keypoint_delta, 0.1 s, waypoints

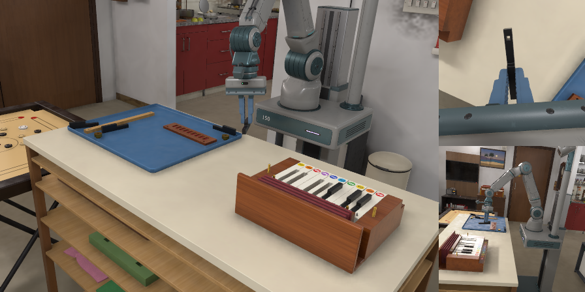R 97 393 1124, 8 99 -12, -98 10 19, 10. Base. Camera 551, 2 39 92, 100 -4 0

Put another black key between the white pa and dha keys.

R519500473491501496510499495 B500500500
